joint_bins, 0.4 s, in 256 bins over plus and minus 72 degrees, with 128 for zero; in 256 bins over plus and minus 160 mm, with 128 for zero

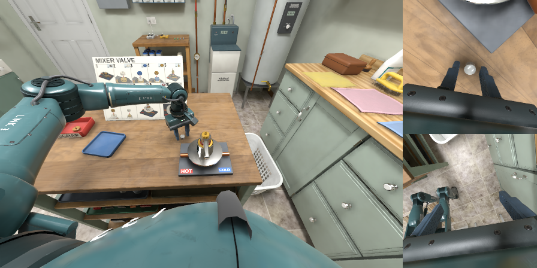R joints 28 103 -7 114 -70 104 -158, 311 -438 256, 0 0 -100, 0 -100 0, 110. L joints 88 33 -103 83 -90 76 -89, 520 172 18, -1 0 -100, -66 75 1, 39. Torso joints 340. Base. Head 10 46. Camera 109 14 470, 69 12 -72, 17 -99 0

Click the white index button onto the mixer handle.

127 128 129 128 128 128 128 255 128 128 128 128 128 128 128 0 128 128 128 128 128 128
